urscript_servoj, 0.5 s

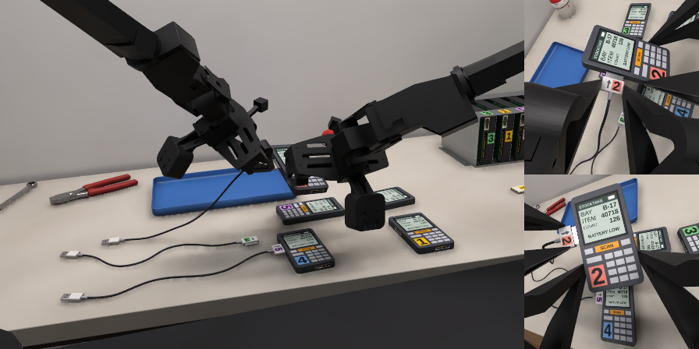R joints 67 42 74 -63 41 -80, 413 56 104, 75 26 -61, 21 -97 -15, 59. L joints 39 16 108 30 17 107, 445 117 130, 41 -52 -75, -91 -18 -38, 25. Camera -338 278 427, 91 -18 -37, -22 -97 -7
servoj([1.1693, 0.7355, 1.2990, -1.0909, 0.7239, -1.3955]) # right
rq_move(26) # right
servoj([0.6874, 0.2843, 1.8868, 0.5153, 0.2891, 1.8756]) # left
rq_move(159) # left

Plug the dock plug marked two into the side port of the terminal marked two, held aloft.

servoj([1.1712, 0.7355, 1.3012, -1.1023, 0.7221, -1.3915]) # right
rq_move(65) # right
servoj([0.6955, 0.2950, 1.8759, 0.5178, 0.2807, 1.8755]) # left
rq_move(198) # left
